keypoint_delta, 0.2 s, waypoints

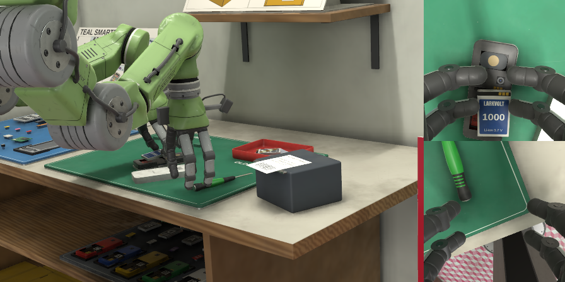R -66 372 1260, 0 100 0, 36 0 -93, 64, tips 18 -40 146, 18 40 146, -18 40 146, -18 -40 147. L -124 386 1511, 23 96 19, 50 5 -86, 16, tips 18 18 128, 18 -14 127, -18 -22 130, -18 22 130. Base. Camera 1245, -2 24 97, 100 7 0

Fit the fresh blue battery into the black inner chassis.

R500500500499500504502500496t500500500i500500500m500500500r500499500 L494500507498500495509501490t500500500i500500500m500507497r500492497 B500500500
